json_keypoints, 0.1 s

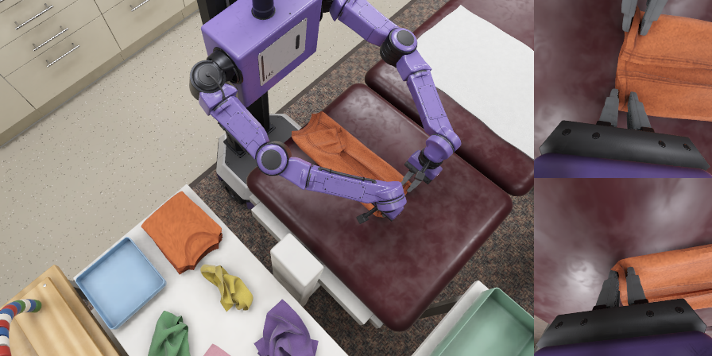R 647 -56 786, 1 21 -98, -100 1 0, 18. L 648 69 787, 0 -34 -94, -100 1 0, 20. Base. Camera 721 -583 2024, -31 25 -92, 69 72 -4
{"right": {"points": [646.7, -81.3, 903.5, 666.2, -56.5, 786.2, 628.5, -56.1, 786.0]}, "left": {"points": [648.7, 110.7, 899.9, 628.5, 69.5, 787.2, 668.1, 69.1, 787.2]}, "base": [0.0, 0.0, 0.000]}

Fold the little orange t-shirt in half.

{"right": {"points": [643.9, -81.3, 901.3, 659.9, -56.5, 784.0, 629.1, -56.1, 783.9]}, "left": {"points": [645.9, 110.7, 897.7, 630.7, 69.5, 785.0, 660.3, 69.2, 785.0]}}
